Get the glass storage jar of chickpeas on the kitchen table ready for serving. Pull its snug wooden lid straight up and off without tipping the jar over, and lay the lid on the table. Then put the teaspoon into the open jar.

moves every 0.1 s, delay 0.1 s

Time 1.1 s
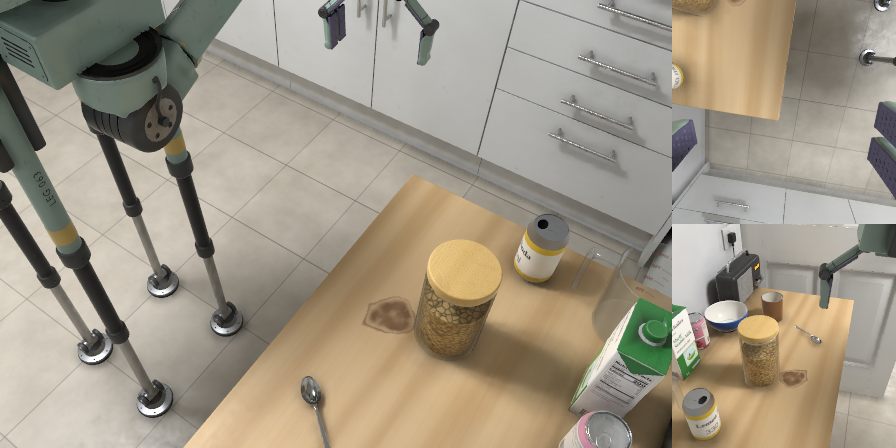C551 R511625423503599490410507543120e466615491

hold
R501502496499497500500e496495500
R504505490497492500500e494493500
R507508483495488499500e497495499
R508510479494485498500
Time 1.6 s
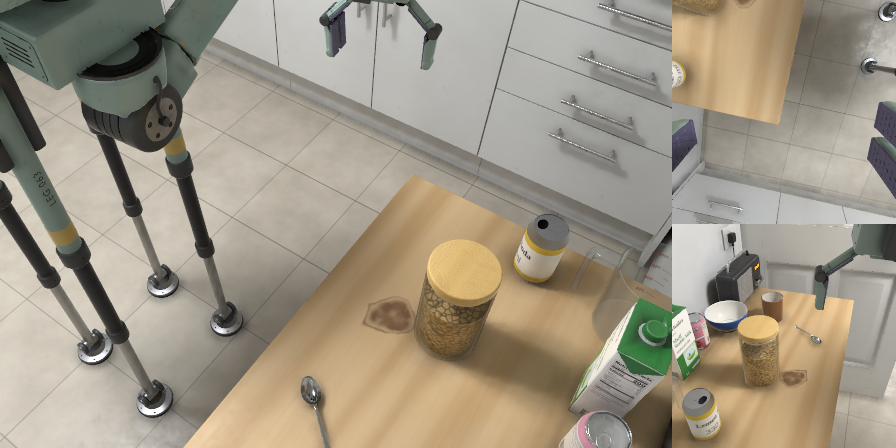C551 R513627419505599487406509533120e465613491

R509511477494483498500
R509511476493482499500e507505498
R509512476493482499500e508506498
R510512475493483498500
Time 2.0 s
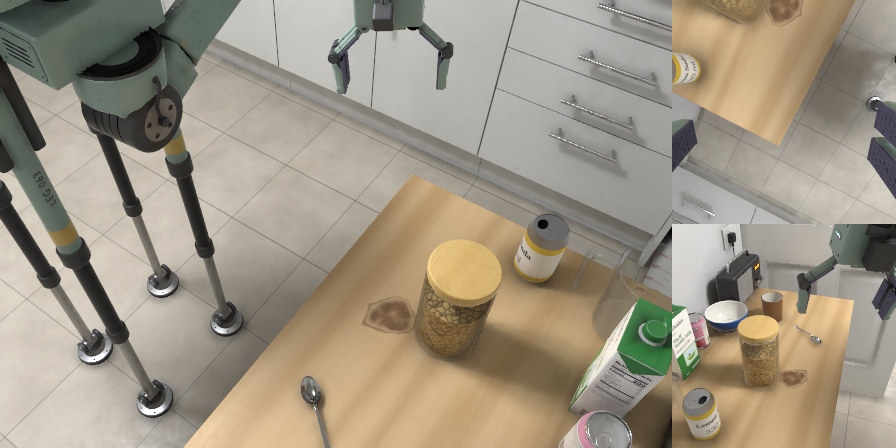C551 R517632409511597480401513507120e467613490

R510511475493483498500
R509511476493482499500e504501498
R509511477493482498500e512509496
R509512476493483498500e512509496
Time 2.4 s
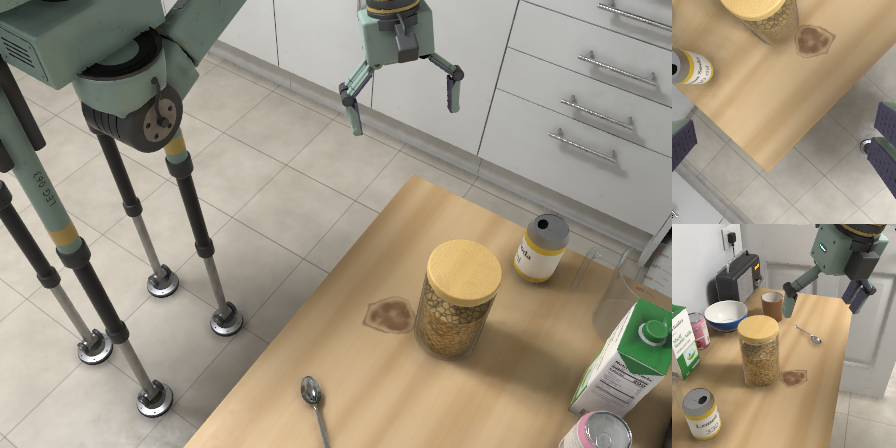C551 R521637399520595475403514479120e470614488

R510512476492483498500e513509494
R510511476493483498500e515511493
R509511476493482499500e513506492
R510512476493482499500
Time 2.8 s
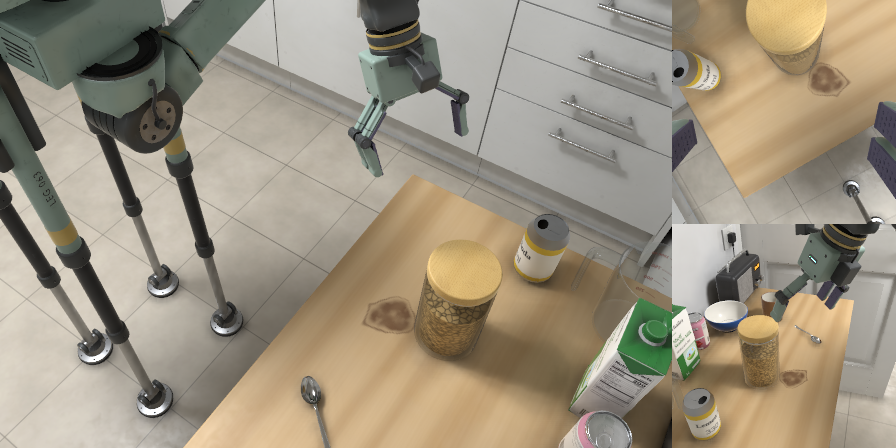C551 R525642388529591471413512453120e476617484

R509511477493483498500e511500489
R509511477493482498500e516507487
R510511476493482498500e515503486
R510512476493482498500e514499483
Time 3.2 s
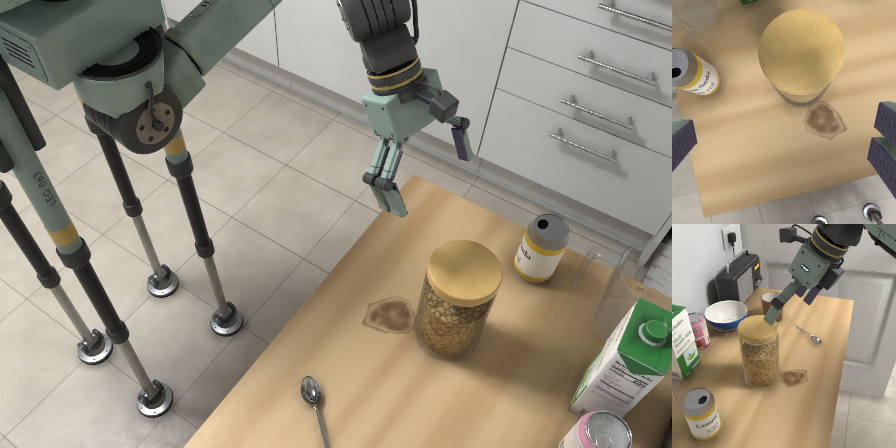C551 R530647378538588472429508430120e482618479

R509511476493483499500e518506482
R509512476493482499500e518506480
R509511479494484498500e513499482
R506507484495488498500
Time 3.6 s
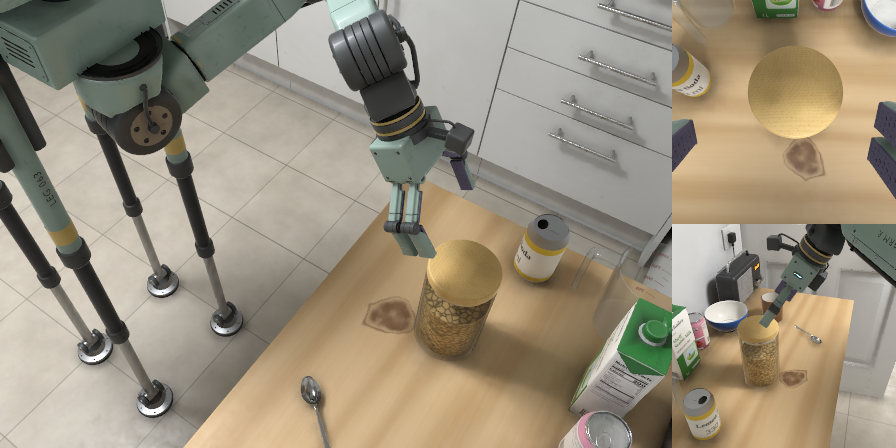C551 R534652368547584474449502414120e489619471

R504504490497492499500
hold
hold
hold
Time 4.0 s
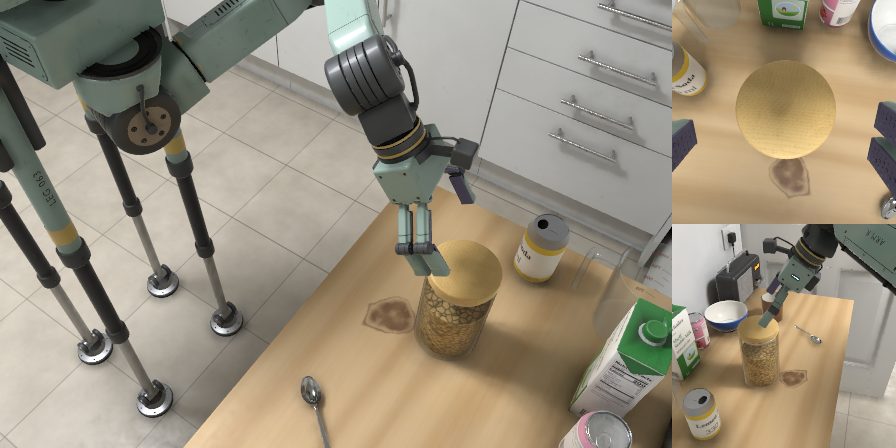C551 R535653365549583476456500410120e490617468

hold
R500502499
R503508498
R506515497
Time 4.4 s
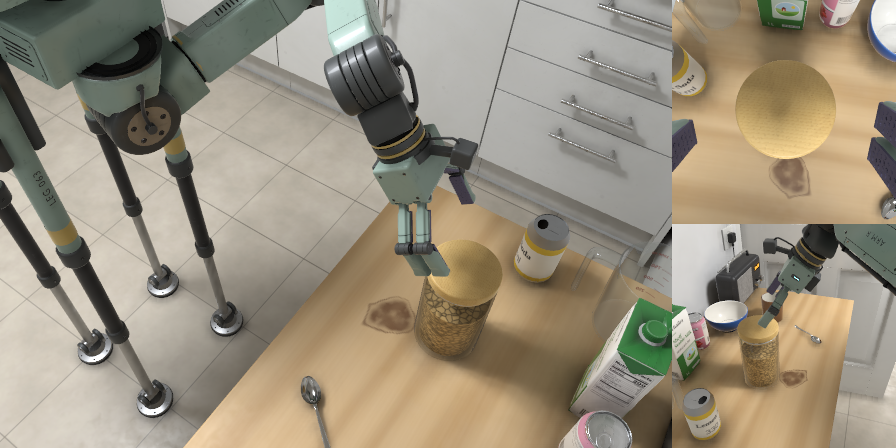C551 R535655365549583475455500410120e491618468

R509522495
R510525494
R509522495
R507517496
